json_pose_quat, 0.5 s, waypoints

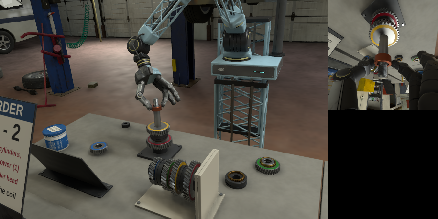R 679 -204 1164, 35 45 -82, -79 62 0, 39, tips 0 -34 175, 30 96 176, 0 29 178, -30 94 176. Base. Camera 1664 372 1628, -81 -44 -40, -45 89 -7
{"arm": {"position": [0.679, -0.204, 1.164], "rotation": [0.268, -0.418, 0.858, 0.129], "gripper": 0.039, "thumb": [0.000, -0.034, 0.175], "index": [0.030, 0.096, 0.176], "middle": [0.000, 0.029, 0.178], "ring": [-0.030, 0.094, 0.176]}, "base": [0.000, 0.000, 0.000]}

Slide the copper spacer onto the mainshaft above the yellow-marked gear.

{"arm": {"position": [0.678, -0.205, 1.094], "rotation": [0.268, -0.418, 0.858, 0.128], "gripper": 0.024, "thumb": [0.000, -0.024, 0.173], "index": [0.030, 0.095, 0.176], "middle": [0.000, 0.014, 0.173]}}
